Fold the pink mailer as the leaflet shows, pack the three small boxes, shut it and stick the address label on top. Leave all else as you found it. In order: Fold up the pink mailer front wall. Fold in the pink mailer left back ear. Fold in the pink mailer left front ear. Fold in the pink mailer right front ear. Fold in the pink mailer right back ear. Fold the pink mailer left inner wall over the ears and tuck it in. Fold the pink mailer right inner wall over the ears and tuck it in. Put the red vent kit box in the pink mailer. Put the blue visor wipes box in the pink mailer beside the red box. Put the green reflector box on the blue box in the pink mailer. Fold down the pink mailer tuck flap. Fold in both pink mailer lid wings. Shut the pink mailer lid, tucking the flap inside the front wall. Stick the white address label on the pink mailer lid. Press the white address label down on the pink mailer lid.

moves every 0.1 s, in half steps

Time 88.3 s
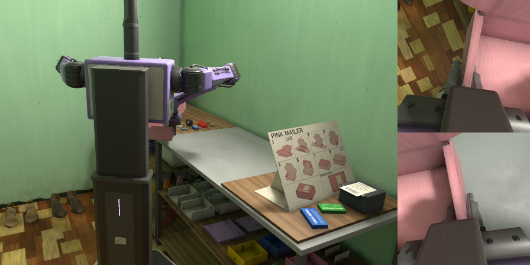C517 R472643703506590543599500488013e537552663 L415643710505590543599500488013e336552682

B500500418
B500500421
B500500425
B500500430
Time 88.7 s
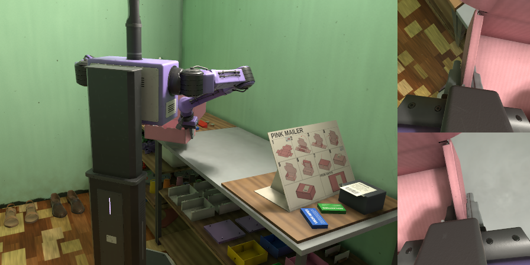C517 R496643690515590540594500466013e550552636 L442643710515590541594500466013e359552701

B500500436
B500500443
R496498502 B500500451
L498500500 B500500459
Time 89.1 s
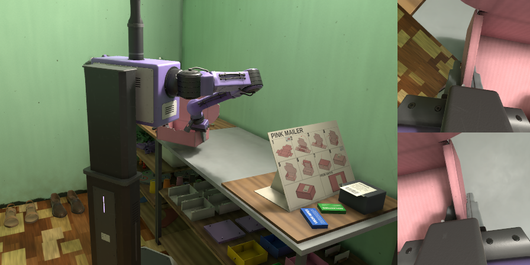C517 R510643678522590537587500451013e556552615 L460643707521590538587500451013e378552712

B500500467
B500500476
B500500485
R496500502 L498500498
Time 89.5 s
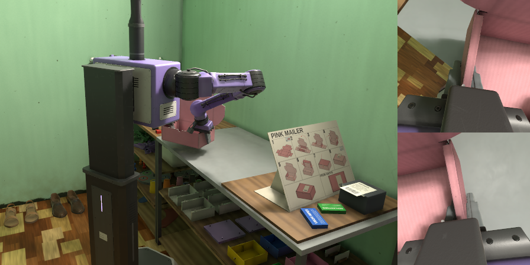C517 R515643673524590536584500445013e557552605 L467643705523590536584500446013e387552715

hold
hold
hold
hold
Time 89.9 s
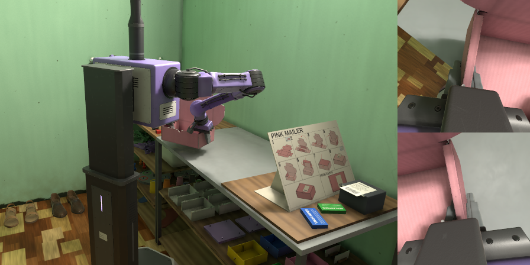C517 R515643673524590536584499446013e557552605 L467643705523590537584500446013e387552715

R500502502 L502502498
R500518502 L502518500
R500536504 L500536500
R500550504502500502500 L500548502
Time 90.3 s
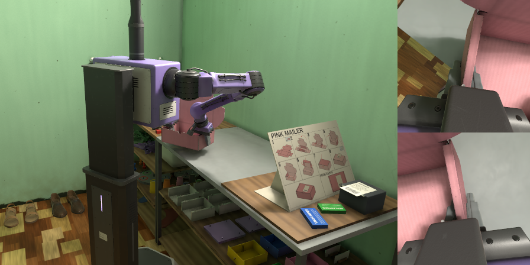C517 R515647674524590536584500446013e556553606 L467647705523590537584500446013e388554715

R501554506 L500550502
R500548504502502500500 L502546500
R500538502 L500538498
R500530500 L500532498500502498500
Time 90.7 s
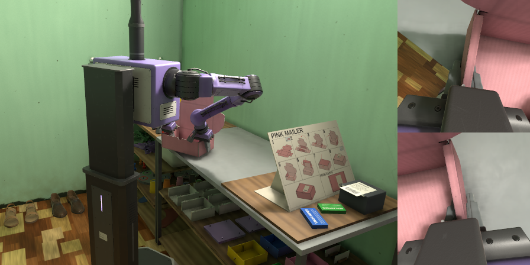C517 R515655674523590537584500446013e555558608 L467655706524590537584500446013e390558715

R500524502 L500526498
R500516500
R500508500500502500517 L502506498500502500517
hold
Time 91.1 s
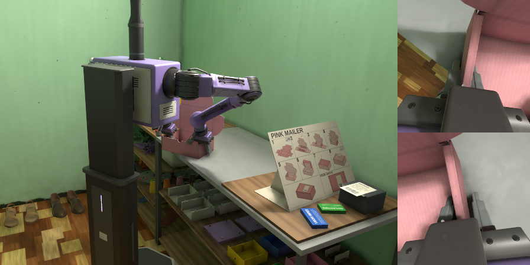C517 R515657674523590537584500446030e554560609 L467657706524590536584500446029e391560715

hold
hold
hold
hold
R492468487e508488485 L490466487e484490502
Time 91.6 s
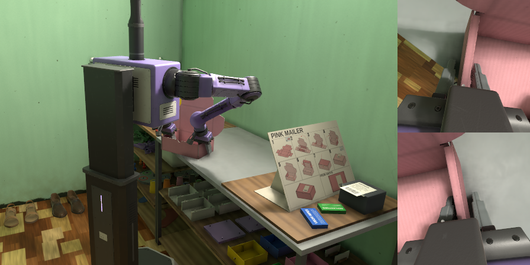C517 R515657674523590536584500445030e554560609 L467657705524590536584500445030e391560715

R483432472e517468474 L481432472
R478404462e519450470 L476404463
R483398458500502500500e520446461 L471400461500506502500e478466499
R519406457496506504500e511466475 L472402481493526507500e435436495
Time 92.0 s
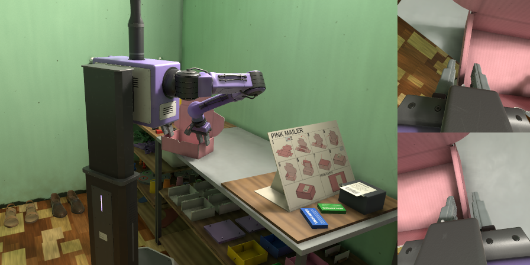C517 R512641668523590537583501445030e557553604 L463641699524590536583500444030e385554715

R561422457491512511500 L470406505487552512500e406432487
R603450450488516518500 L470410534483572512500e382440475
R628474439486520520511 L470414550483584510503e379462466
R639500432486520518500 L471422562487588506500e389482463
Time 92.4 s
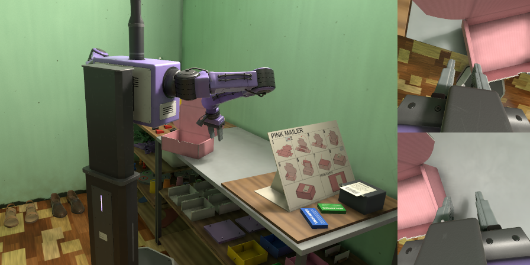C517 R529633659518594528577504437041e563547583 L457626705529594516552499414033e367544712

R643512435486520516509 L474426571490590499500e409498464
R644518441486518516500 L479432577493590493500
R647520445485518514508 L485440578496590486500
R647518449487518512500 L494450573497590478500
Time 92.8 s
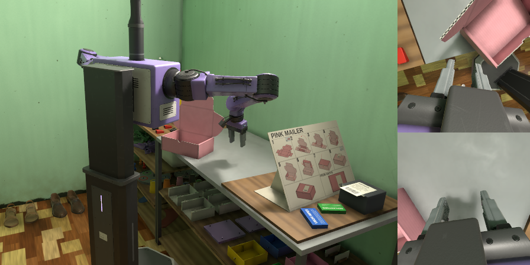C517 R555636648511598519569506428058e562550563 L453614718536593494499494400033e354544706

R650516452487518512507 L506456566499586470503
R650514454487516510500 L525462556498580466500
R650512456487516510507 L539468544498570464500
R650510454487516510500 L543478527499550472500
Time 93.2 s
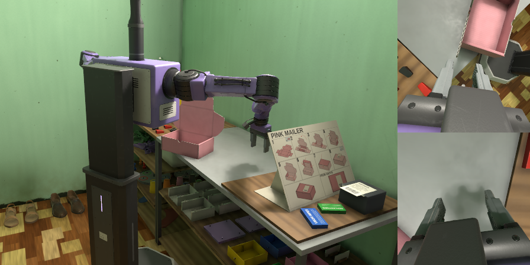C517 R581638640506599510561505421072e561550559 L458608728546584473453497412036e356546708

R650508452489516507500e507504525 L534488512500528482500
R647508447489514507500e506508532 L518494502501512492500e515512508
R636506442491512505500 Le502508502
R614506440491510505500
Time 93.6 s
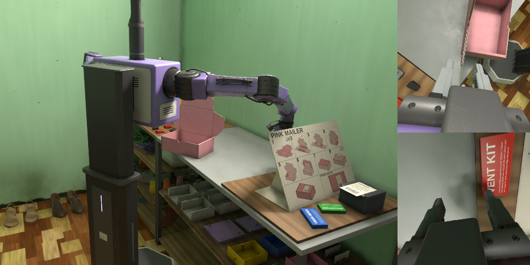C517 R607640630501600504554503416072e562551564 L461606728548582469446500416036e360548710

R588506445492508503500
R563508452
R544508461496504500500
R525504473
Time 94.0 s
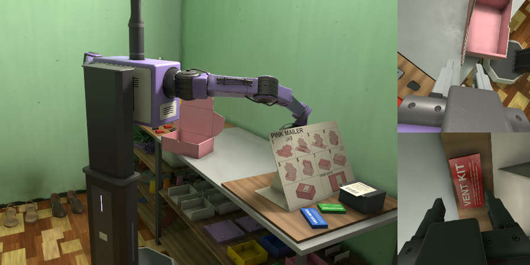C517 R618641622500600501551501414072e563553568 L461606728548582469446500416036e360548710

hold
hold
hold
hold
R502532500
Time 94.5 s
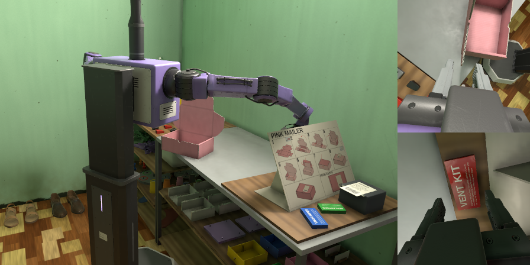C517 R618641621500600500551500414072e563553568 L461607728548582469446500416036e360548710

R504564500
R504576500
R502566500
R500548500
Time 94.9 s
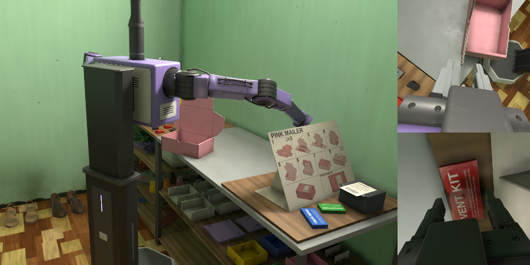C517 R619652621500600500551500414072e563557573 L461607728548582469446500416036e360548710

R500534498
R500518500
hold
hold
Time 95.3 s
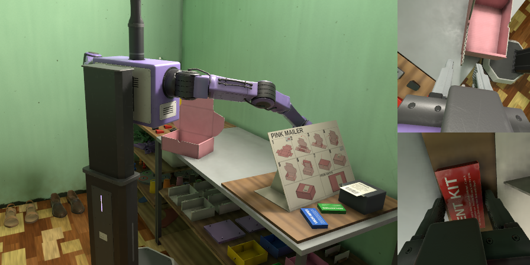C517 R619657621500600500551500414072e563559575 L461606728548582469446500416036e360548710

hold
R500500500500500500484
L500500500
hold
